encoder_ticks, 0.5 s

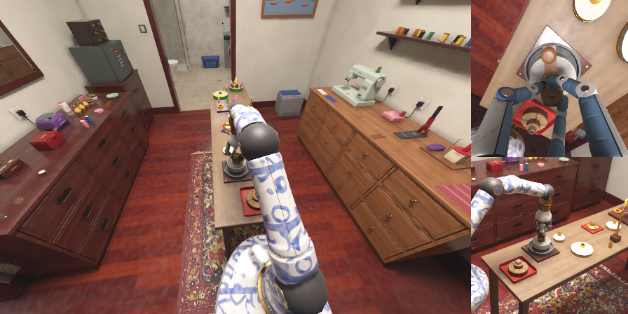R joints -22 44 -16 71 14 70 81, 581 135 929, -3 3 -100, 24 -97 -3, 27, tips 0 -19 146, 20 -8 142, 3 24 140. Torso joints 478. Base. Head -1 46. Camera -10 150 1508, 71 -1 -71, -2 -100 0
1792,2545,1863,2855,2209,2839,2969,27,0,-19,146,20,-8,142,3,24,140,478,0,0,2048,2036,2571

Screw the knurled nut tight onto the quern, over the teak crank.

1786,2525,1859,2824,2187,2882,2955,48,0,-31,146,27,18,146,-29,15,146,478,0,0,2048,2036,2571
